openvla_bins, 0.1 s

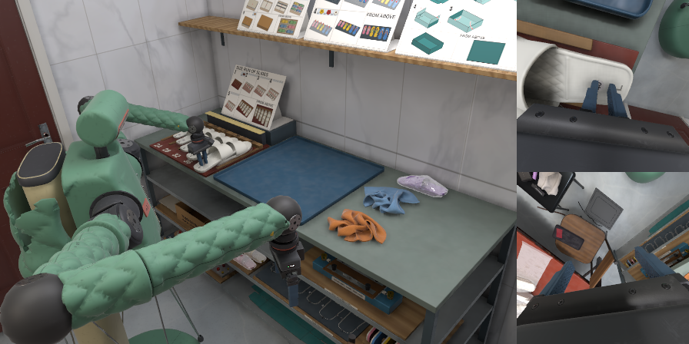R 68 277 1069, 7 87 49, -23 -46 86, 110. L -276 -49 2170, 13 84 53, -73 44 -52, 18. Base. Camera 1043, -8 -87 -49

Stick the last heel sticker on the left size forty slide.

128 128 128 128 128 128 255 128 125 126 128 128 128 42 128 128 128
